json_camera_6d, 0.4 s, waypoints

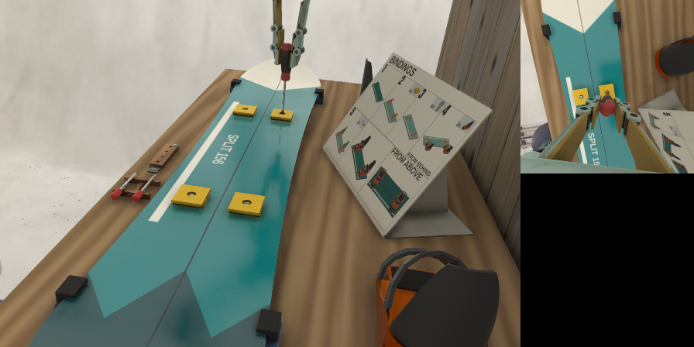R 72 -318 1296, -5 87 50, 88 27 -38, 32. Base. Camera 483, 7 -89 -46
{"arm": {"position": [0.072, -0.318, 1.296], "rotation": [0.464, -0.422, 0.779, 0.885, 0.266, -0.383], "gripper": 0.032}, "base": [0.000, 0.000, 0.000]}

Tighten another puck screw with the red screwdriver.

{"arm": {"position": [0.069, -0.318, 1.299], "rotation": [0.884, -0.209, 0.418, 0.467, 0.430, -0.772], "gripper": 0.023}, "base": [0.000, 0.001, 0.000]}
